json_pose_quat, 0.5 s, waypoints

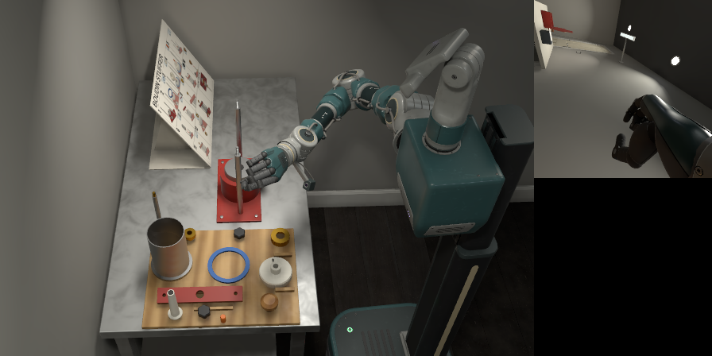R 478 -56 335, 92 34 -19, -13 73 67, 13, tips 17 27 106, 17 66 108, 6 44 74, -10 40 66, -21 39 60. Base. Camera 518 886 1428, -7 -66 -75, -99 11 0
{"arm": {"position": [0.478, -0.056, 0.335], "rotation": [0.544, 0.152, 0.755, 0.333], "gripper": 0.013, "thumb": [0.017, 0.027, 0.106], "index": [0.017, 0.066, 0.108], "middle": [0.006, 0.044, 0.074], "ring": [-0.010, 0.040, 0.066], "little": [-0.021, 0.039, 0.060]}, "base": [0.000, 0.000, 0.000]}

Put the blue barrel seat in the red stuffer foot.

{"arm": {"position": [0.506, -0.055, 0.216], "rotation": [0.275, 0.407, 0.820, 0.294], "index": [0.017, 0.067, 0.108], "middle": [0.006, 0.044, 0.075], "ring": [-0.010, 0.040, 0.067], "little": [-0.021, 0.040, 0.060]}}
